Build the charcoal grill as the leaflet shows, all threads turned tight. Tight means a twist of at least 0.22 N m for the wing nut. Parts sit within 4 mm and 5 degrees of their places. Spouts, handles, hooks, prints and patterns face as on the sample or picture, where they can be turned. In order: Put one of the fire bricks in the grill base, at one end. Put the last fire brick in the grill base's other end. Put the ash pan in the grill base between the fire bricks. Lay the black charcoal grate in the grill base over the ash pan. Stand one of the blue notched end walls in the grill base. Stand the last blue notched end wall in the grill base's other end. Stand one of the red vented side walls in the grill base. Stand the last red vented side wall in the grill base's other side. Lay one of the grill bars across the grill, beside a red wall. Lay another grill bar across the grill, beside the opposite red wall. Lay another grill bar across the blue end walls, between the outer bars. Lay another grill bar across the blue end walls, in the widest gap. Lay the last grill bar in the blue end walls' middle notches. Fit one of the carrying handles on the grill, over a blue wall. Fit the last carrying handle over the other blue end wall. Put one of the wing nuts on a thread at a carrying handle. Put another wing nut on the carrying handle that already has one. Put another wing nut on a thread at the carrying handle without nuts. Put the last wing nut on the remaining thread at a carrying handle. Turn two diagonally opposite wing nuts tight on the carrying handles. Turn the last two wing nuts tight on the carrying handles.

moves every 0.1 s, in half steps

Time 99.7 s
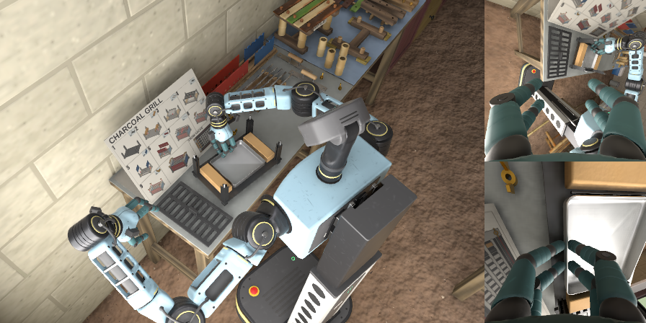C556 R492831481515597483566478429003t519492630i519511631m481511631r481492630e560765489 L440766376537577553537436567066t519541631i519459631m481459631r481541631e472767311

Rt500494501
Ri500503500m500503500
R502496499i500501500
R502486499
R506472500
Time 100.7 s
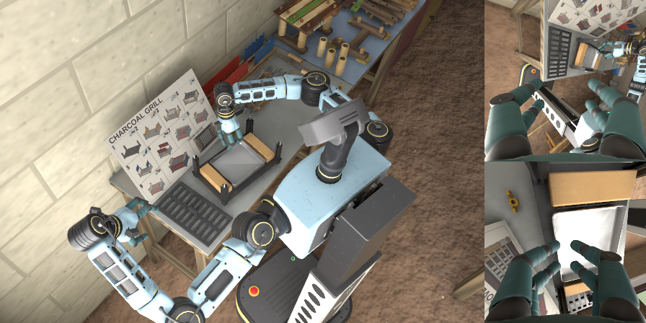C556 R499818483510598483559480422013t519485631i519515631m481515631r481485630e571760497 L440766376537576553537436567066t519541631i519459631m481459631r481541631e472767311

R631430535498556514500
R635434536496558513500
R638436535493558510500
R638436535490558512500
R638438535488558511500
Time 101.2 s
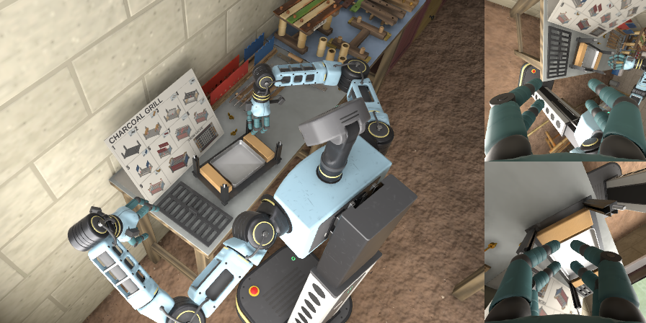C556 R523805490493598480528482406013t519486631i519515631m481515631r481485630e604756507 L440766376537576553537436567066t519541631i519459631m481459631r481541631e472767311

R639438537486558511500
R639438537485558510500
R639440537483558509500
R637440537481558509500
R637440537479556508500
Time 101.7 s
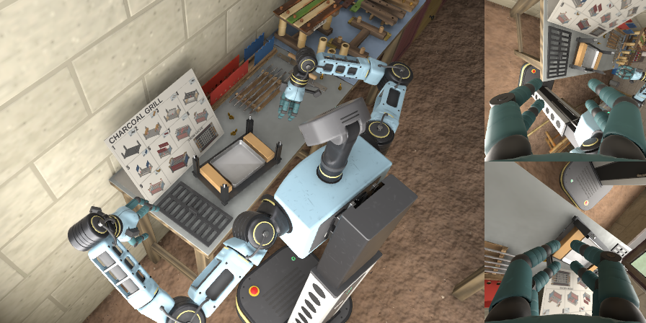C556 R549793498477594476492474404013t519486631i519515631m481515631r481485630e637754500 L440766376537576553537436567066t519541631i519459631m481459631r481541631e472767311

R637438537478556510500
R637438537476556510500
R637438537474554509500
R637438537472554508500
R637440537470552510500
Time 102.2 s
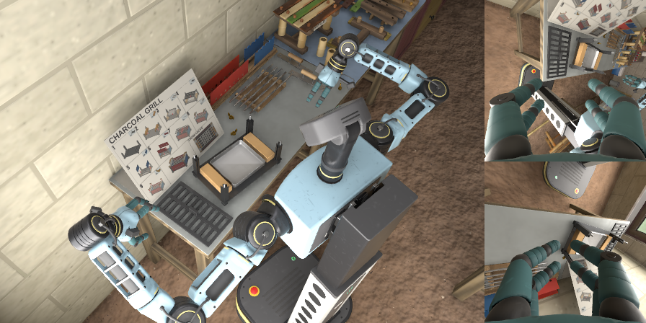C556 R574781505461588474461458418013t519486631i519515631m481515631r481485630e659752482 L440766376537577553537436567066t519541631i519459631m481459631r481541631e472766311

R635440536470552510500e555504420
R635440536468550509500e541508431
R628442534469548507500e529508446
R618448531469542507500e520506460
R593460524475532505500
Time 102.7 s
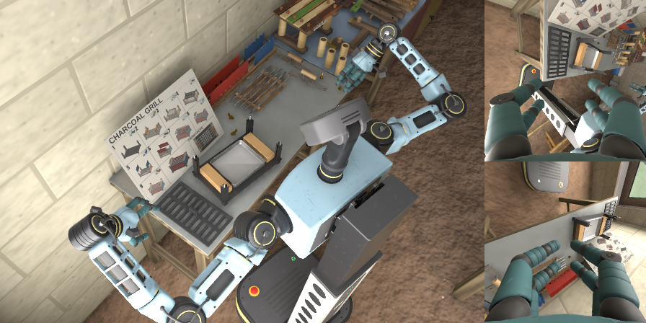C556 R598770512447580472441441445013t519486631i519515631m481515631r481485630e668753469 L440766376537577553537436567066t519541631i519459631m481459631r481541631e472766311

R568470518482522505500
R541482510489514503500
hold
hold
hold
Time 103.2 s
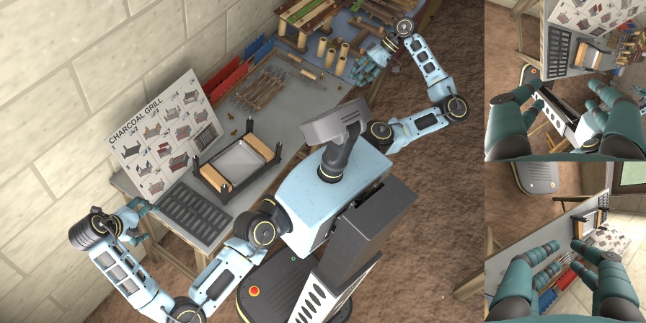C556 R607766515442576471437436456013t519486631i519515631m481515631r481485630e669753467 L440766376537577553537436567066t519541631i519459631m481459631r481541631e472766311

hold
hold
hold
hold
R498500499
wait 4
B500498503
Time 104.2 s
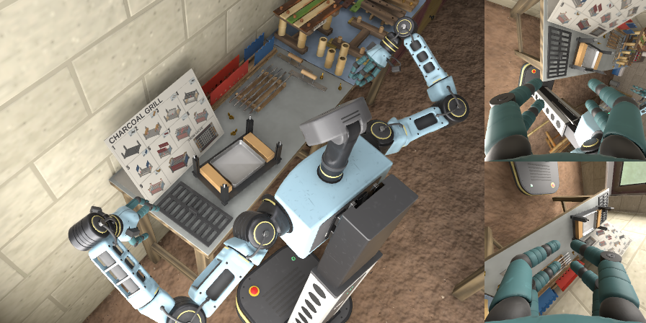C556 R607766515443576471437436456013t519486631i519515631m481515631r481485630e669753467 L440766376537577553537436567066t519541631i519459631m481459631r481541631e472766311

B501491513
B503482527
B504473541
B505465553
B507458563
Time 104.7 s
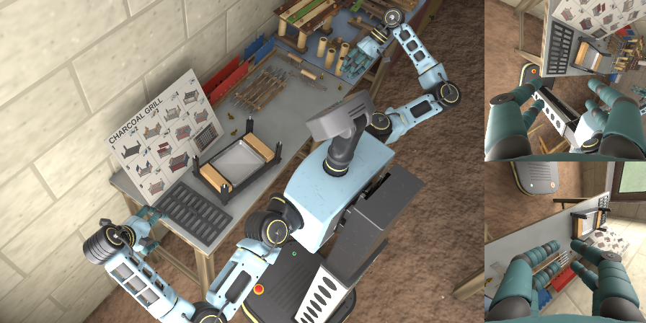C556 R599766526446577465442436449013t519486631i519515631m481515631r481485630e666753485 L449766370531577556529436571066t519541631i519459631m481459631r481541631e488766308

B509453571
B509450575
B509449577
B509451575
B509454571
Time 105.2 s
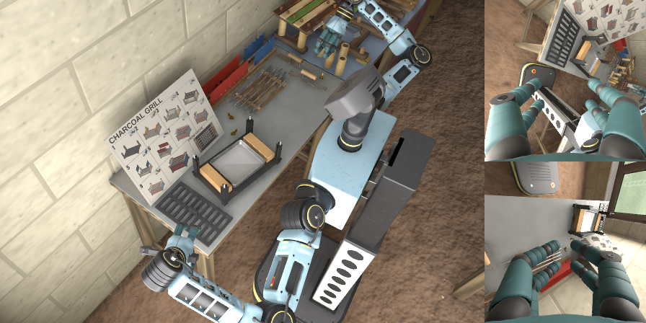C556 R577766549458576451458436436013t519486631i519515631m481515631r481485630e652753528 L475766359514577563509436576066t519541631i519459631m481459631r481541631e528766310

R499500498501500498500 B507458563
B506464554
B504472542
B503481529
B501491514
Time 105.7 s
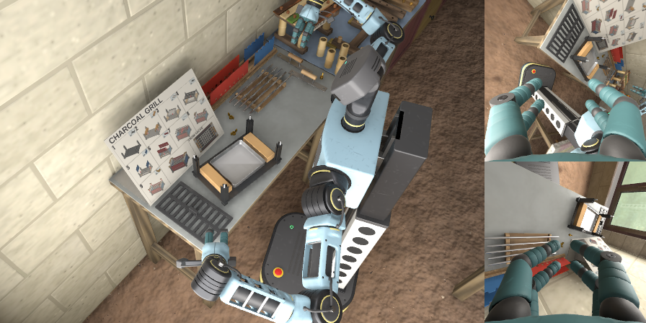C556 R558767562468577444470436429013t519486631i519515631m481515631r481485630e636753554 L492766356503577564496436577066t519541631i519459631m481459631r481541631e554766317

hold
hold
hold
hold
hold
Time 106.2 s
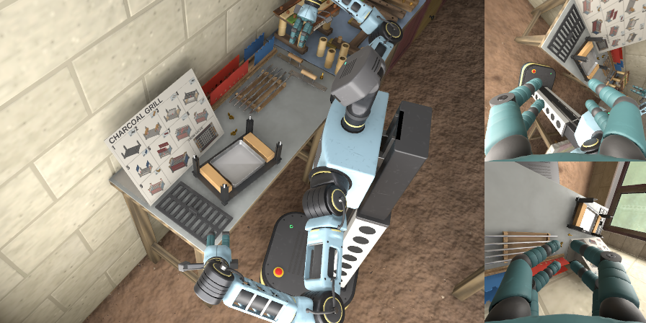C556 R557766561468577445470436429013t519486631i519515631m481515631r481485630e635753555 L492766355503577564495436577066t519541631i519459631m481459631r481541631e555766317

L499506510498502501500t500492500i500508500m500508500r500492500
L494516519494504505500t500488500i500512500m500512500r500488500
L488536540487510509500t500488500i500512500m500512500r500488500e501488498
L480552561481516513500t500488500i500512500m500512500r500488500e497480497
L473568584474522517500i500509500m500509500e486476498
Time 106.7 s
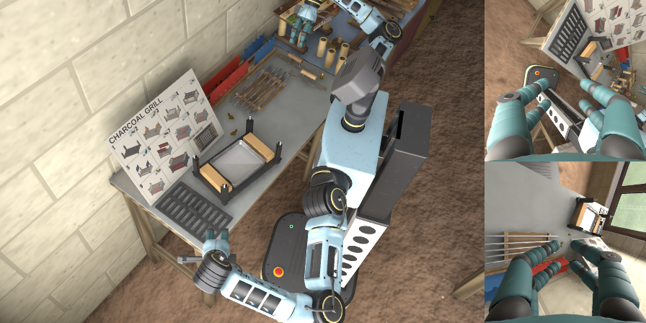C556 R558766561468577445470436429013t519486631i519515631m481515631r481485630e635753555 L491771360503580560500440580040t519527631i519471631m481471631r481529631e554765317

L469580597470526518500t500491498i500514497m500514497r500486497e471472500
L466586607467528519500t500496500i500505500m500505500r500495500e453470505
L466590609467530519500t500491498i500514496m500514496r500486496
L465592611467532519500t500482493i500526488m500526488r500474488
L465592611468532518500t500502501i500498501m500498501r500502501
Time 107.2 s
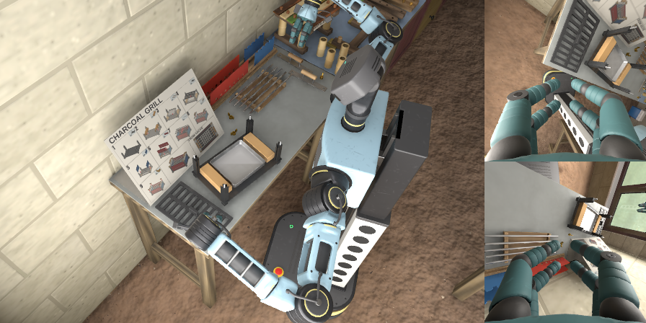C556 R557766561468577445470436429013t519486631i519515631m481515631r481485630e635753555 L484787379503591541522460589006t519512628i519490627m481490627r481510627e545758318

L465592611468532516500
L465592611466534515500
L467594611467534513500t500504501
L464594613467534511500
L467594611468534509500
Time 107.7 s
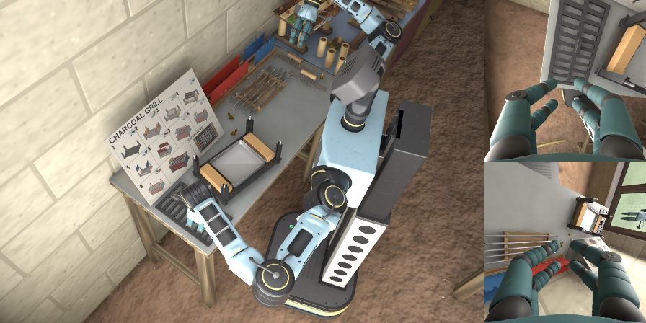C556 R557767562468577445470436429013t519486631i519515631m481515631r481485630e635753555 L476805400502598519544482588023t519520631i519481631m481481631r481519631e522748329

L468594607468532509500
L473590592473528507500
L478584573479522506500e426500603
L488568547486516504500
L493550523
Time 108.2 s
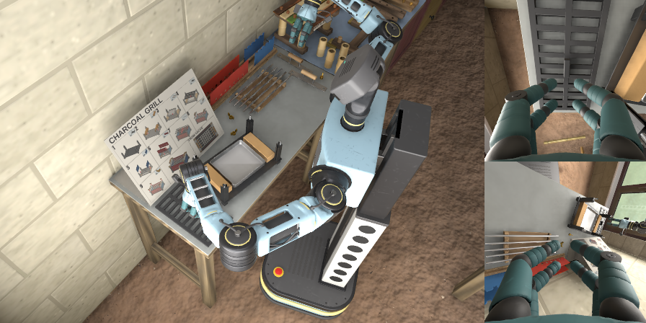C556 R557767562468577445470436429013t519486631i519515631m481515631r481485630e636753555 L471822416501600501559499581024t519520631i519480631m481480631r481520631e504746350

L498530508
hold
hold
hold
hold
hold
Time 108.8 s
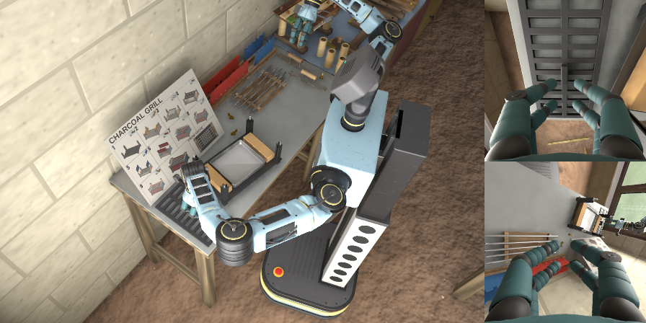C556 R558767562468577444470436429013t519486631i519515631m481515631r481485630e636753555 L470826417500600499561501579024t519520631i519480631m481480631r481520631e502747352

hold
L501500496
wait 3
L499510496
L499520496502498499500
L499534496
L501542498
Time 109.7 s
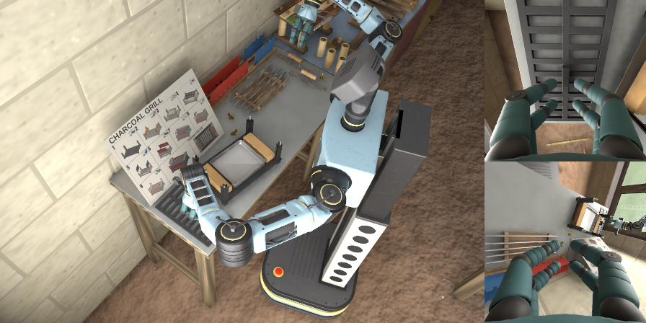C556 R558767562468577444470436429013t519486631i519515631m481515631r481485630e635753555 L470829417500600500560500580024t519520631i519480631m481480631r481520631e502748352

L501542498
L501536498
hold
hold
L502504499
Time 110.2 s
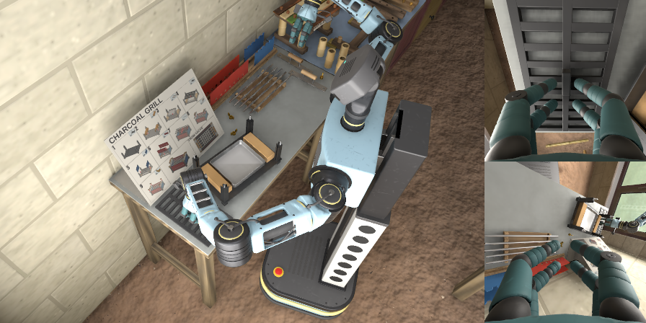C556 R558767562468577444470436429013t519486631i519515631m481515631r481485630e635753555 L470835417500600500560500580024t519520631i519480631m481480631r481520631e501751353

hold
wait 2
Lt500495500i500505500m500505500r500495500
hold
Lt500495500i500505500m500505500r500495500
Lt500495500i500505500m500505500r500495500
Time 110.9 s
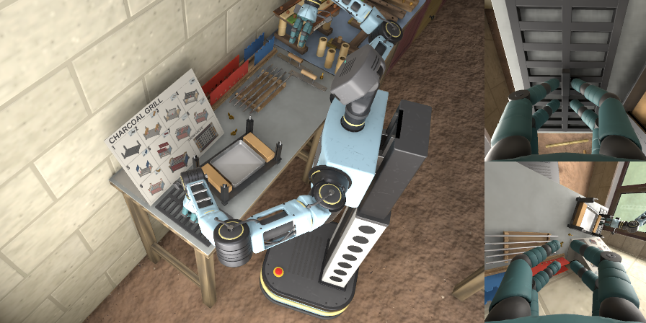C556 R558767562468577444470436429013t519486631i519515631m481515631r481485630e635753555 L470835417500600500560500580015t519515631i519485631m481485631r481515631e501751353

Lt500495500i500505500m500505500r500495500
Lt500495500i500505500m500505500r500495500
Lt500500499i500501500m500505500r500495500
Lt500501499m500505500r500495500
Li500500499m500505500r500495500
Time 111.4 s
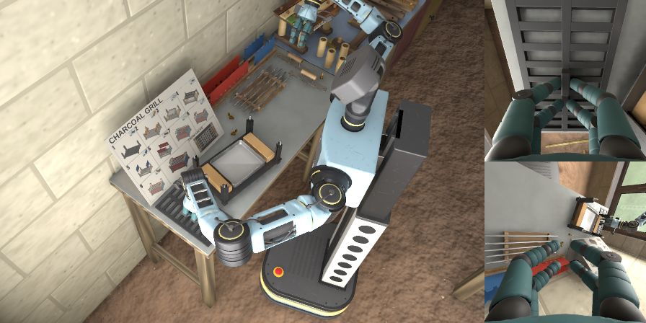C556 R558767562468577444470436429013t519486631i519515631m481515631r481485630e635753555 L470835417500600500560500580010t519514631i519487632m481492631r481508631e501751353

Lt500493498i500510497m500507497r500493497
Lt500481492i500527486m500523486r500477486
Lt500472484i500539472m500536471r500464471
L501492498t500470481i500542466m500538466r500462466
L501480498
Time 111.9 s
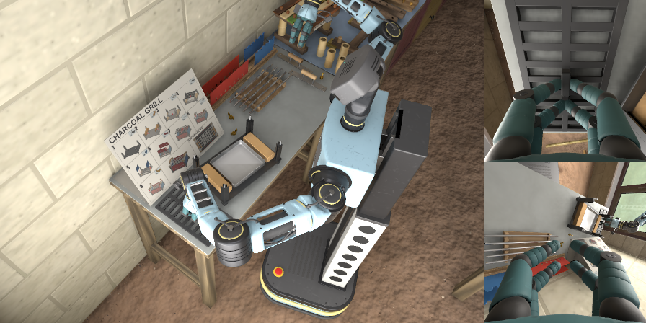C556 R557767562468577444470436429013t519486631i519515631m481515631r481485630e635753555 L470835417500600500560500580005t519511630i519490631m481495630r481505630e501751353

L501454498m500537467r500463467
L501420498
L502388499
L502358499e515452486
L502344499e517446486
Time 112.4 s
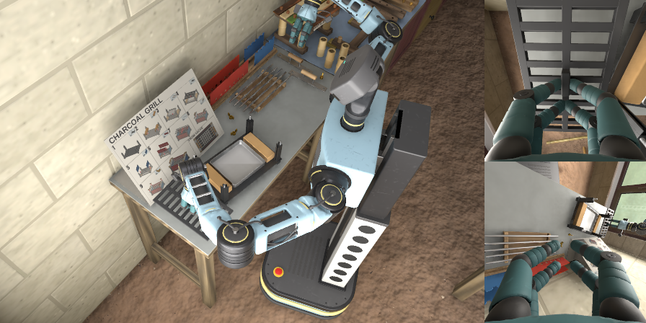C556 R557767562468577444470436429013t519486631i519515631m481515631r481485630e636753555 L470818417500600500560499580005t519511630i519490631m481495630r481505630e503746350

L504340501e514446494
L513356512500490500500e510450503
L526386531499476502500e501456517
L544424557499456502500e492462535
L558458580500440500500e483466551
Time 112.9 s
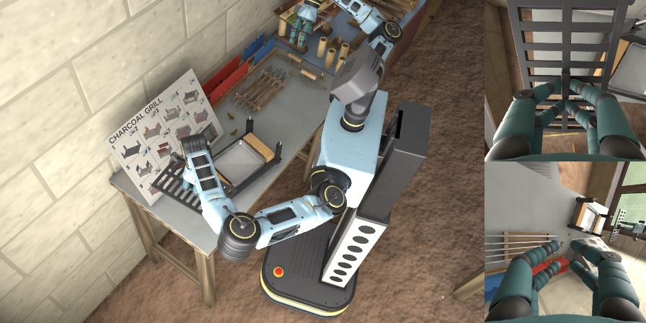C556 R557767561468577445470436429013t519486631i519515631m481515631r481485630e636753555 L474796422500600500548500587005t519511630i519490631m481495630r481505630e505737351

L570480596500428500500e478468567
L577494604502422501500e477470577
L581500606502418501500e479472585
L583502608502416501500e481472592
L581500606502416501500e485472598
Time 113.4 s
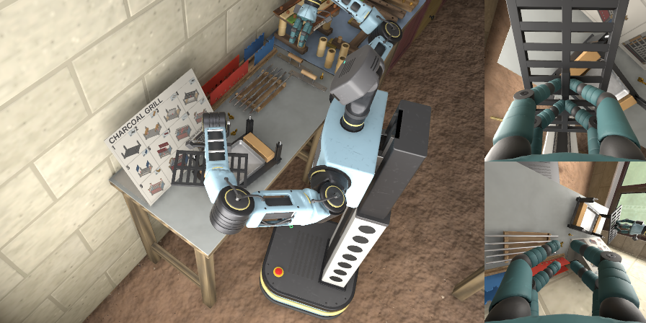C556 R557767562468577445470436429013t519486631i519515631m481515631r481485630e635753555 L488796443500600500499500600005t519511630i519490631m481495630r481505630e500731366

L581500607502416501500e490472603
L581500606502418501500e497474608
L581500607502418501500e504476612
L579504601502422501500e509480609
L569506590502428501500e514484600
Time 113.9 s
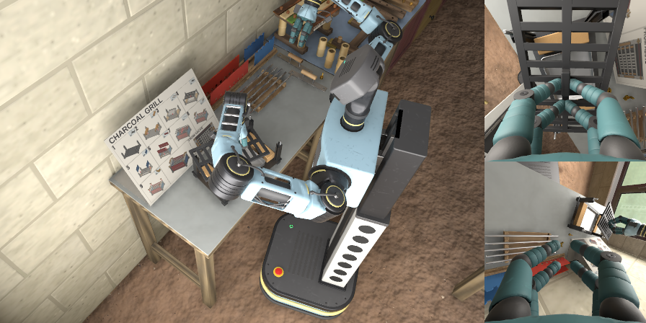C556 R557767562468577444470436429013t519486631i519515631m481515631r481485630e636753555 L502797463500600500448500585005t519511630i519490631m481495630r481505630e499726386

L555512568502444501500
L534520541
L515518519
L505512504
hold
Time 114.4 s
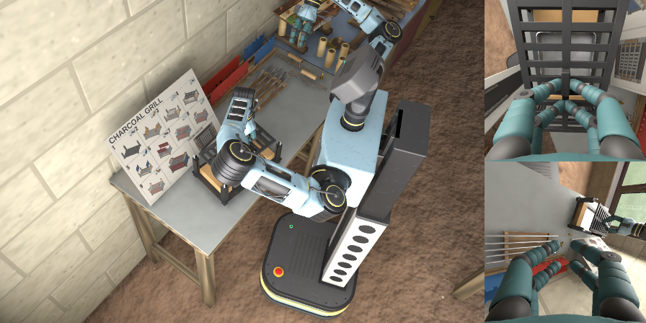C556 R557767562468577444470436429013t519486631i519515631m481515631r481485630e636753555 L507801471500600501432500573005t519511630i519490631m481495630r481505630e500726396

L503498497499498502500
hold
hold
hold
L502500499498500501500
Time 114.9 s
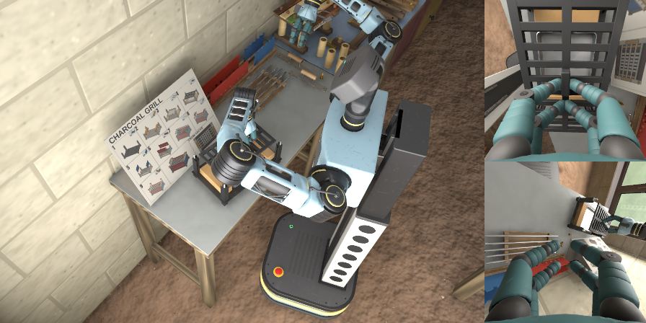C556 R557767562468577444470436429013t519486631i519515631m481515631r481485630e636753555 L508801471500600500431500573005t519511630i519490631m481495630r481505630e500726397

L502506501494500498500
L502512501
L502516501
L502520499
L503522497499500502500
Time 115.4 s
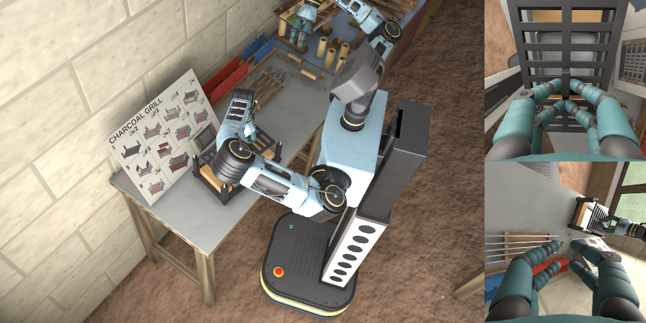C556 R557767562468577444470436429013t519486631i519515631m481515631r481485630e636753555 L508805471501600498431502573005t519511630i519490631m481495630r481505630e500728399

L503534497
L503546497i500542465
L503558497
L501562498
L501556496
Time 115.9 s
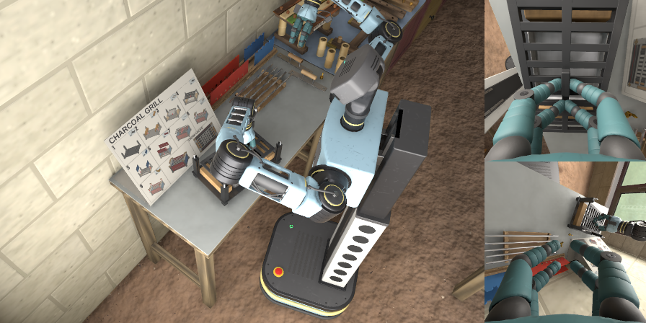C556 R557767562468577444470436429013t519486631i519515631m481515631r481485630e636753555 L508816471501600498432502573005t519511630i519490631m481495630r481505630e499732401

L501544498
L503530497
L502518499
L503510497
hold
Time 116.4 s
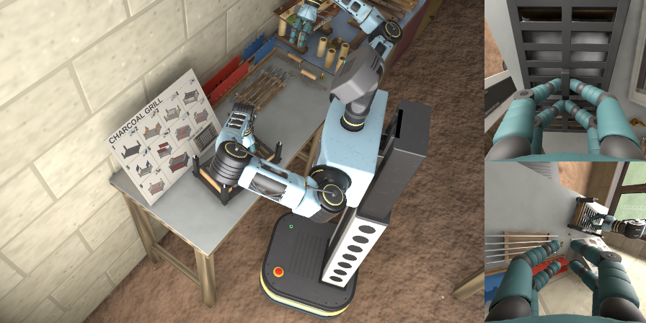C556 R558767562468577444470436429013t519486631i519515631m481515631r481485630e636753555 L508821471501600498431502573005t519511630i519490631m481495630r481505630e498736403

hold
hold
L501494498
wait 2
Lt500472483
R500500500502498501500t500499500 L501500498t500482491i500529482m500525483r500475483
R498506508506494502500 Lt500497499i500505498m500505498r500495498
R489516522515486505500 L501496496t500502500i500498500m500498500r500502500
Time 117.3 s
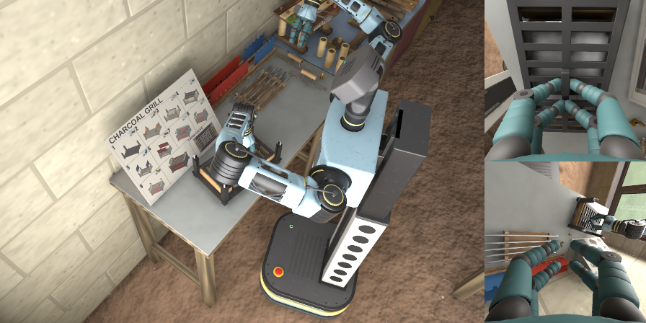C556 R557767562468577445471437428014t519485631i519515631m481515631r481485630e635753555 L508821471501600498431502573006t519512630i519489631m481495630r481505630e498736403

R479530544526472510500 L501486496t500504500i500496500m500495500r500505500
R469544564536460513500 L501468490502500501500t500506500i500494500m500490500r500510500
R461554580544448513500 L498442472504504499500t500507500i500494499m500490500r500510500
R457562589550442513500 L493424446509510498500t500502501i500496500m500492501r500508501
R455564595553436512500 L486418412515518498500
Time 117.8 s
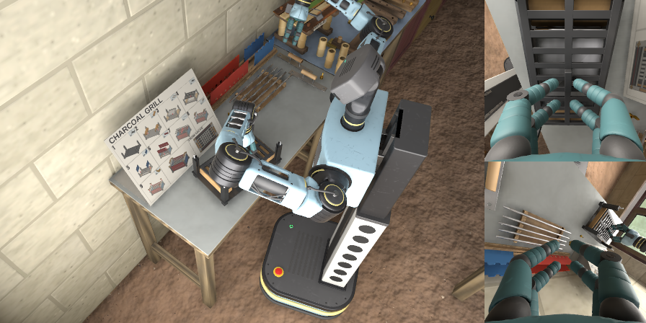C556 R552775575475586455496453412014t519485631i519515631m481515631r481485630e626752560 L507815468501600500433501574021t519519631i519482631m481484630r481516630e498732397

R453566596552432509500 L482424384520524497500
R452568598550430507500 L479432367523528499500
R452568598549428504500 L480438356525530499500
R453570601548428502500 L481440354525532501500
R453570601547426497500 L481442353524532503500e576540299
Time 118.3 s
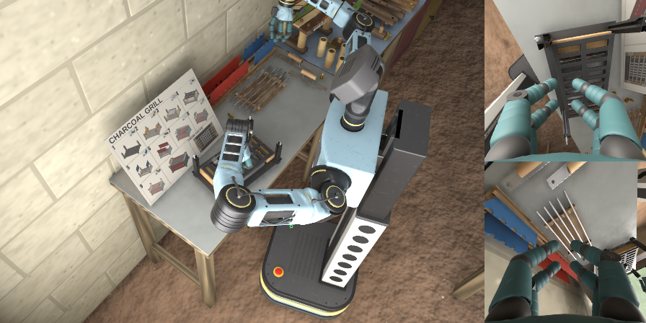C556 R542789594487596475540482410014t519484631i519515631m481515631r481485630e611752565 L503801445502599515446488584020t519518631i519482631m481482631r481518631e502730362

R453570601545426495500 L483444353524532503500e598554312
R455572595542428492500 L483446353524530503500e614572327
R460574584536436490500 L483446353526530504500e628586350
R470572566528450490500 L483446353525530506500
R481560542519468493500 L484446351525530507500
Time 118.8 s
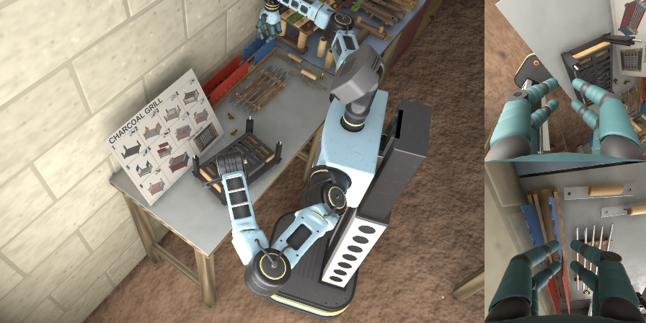C556 R534803612498600495575498434014t519485631i519515631m481515631r481485630e594754566 L499790418503595532464472589020t519518631i519482631m481482631r481518631e524744328

R492544521 L484446351524530509500
R498526508 L484446351524530509500
L484446351526530510500e598578471
L484446351526530510500e580566482
R501500498502500501500 L484446351526528512500e561560493
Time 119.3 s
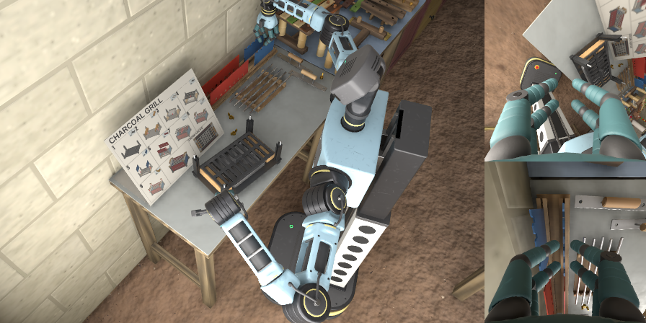C556 R533809615500600499580500440014t519485631i519515631m481515631r481485630e591756565 L496779390505588547484454588020t519518631i519482631m481482631r481518631e547761318

L486446352526528512500
L485446354525526514500
L487450362525526514500
L488456378521522513500e514488496
L493466406516518509500e510478495
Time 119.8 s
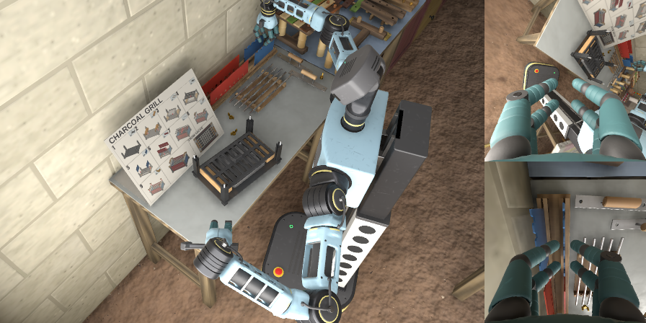C556 R533809615500600500580500440014t519485631i519515631m481515631r481485630e591756565 L493769364506579561503439579020t519518631i519482631m481482631r481518631e553766318

L494476436510512507500e508472494
R502500501 L498486464e503482497
hold
hold
hold
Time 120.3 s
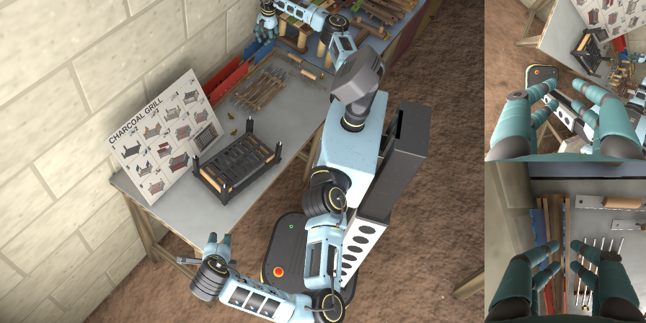C556 R533809615500600500580500440014t519485631i519515631m481515631r481485630e591756565 L492766356507577564509436576020t519518631i519482631m481482631r481518631e554763317

hold
R502506501
R501516502
R501528504
R501538504
R501544502
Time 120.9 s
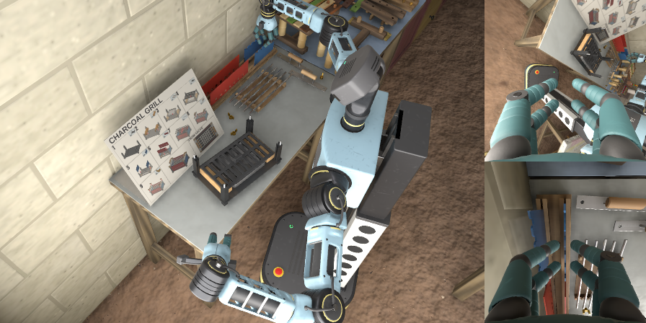C556 R533812616500600500580500440014t519485631i519515631m481515631r481485630e590757565 L492766356507577564509436576020t519518631i519482631m481482631r481518631e554763317

R502544501
R502538499
R502530499
R502520499
hold
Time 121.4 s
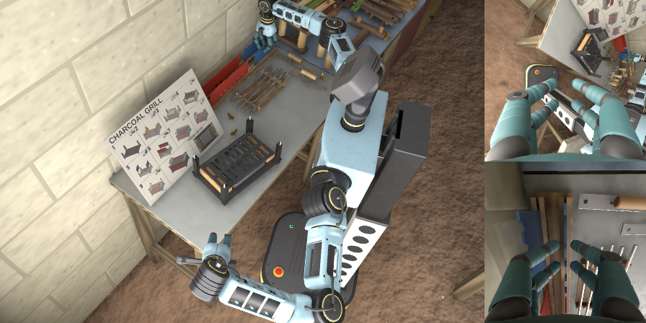C556 R533820616500600500580500440014t519485631i519515631m481515631r481485630e590759565 L492766356507577564509436576020t519518631i519482631m481482631r481518631e554763317

hold
hold
hold
Rt500504500i500496500m500495500r500503500
hold
Rt500504500i500496500m500495500r500503500
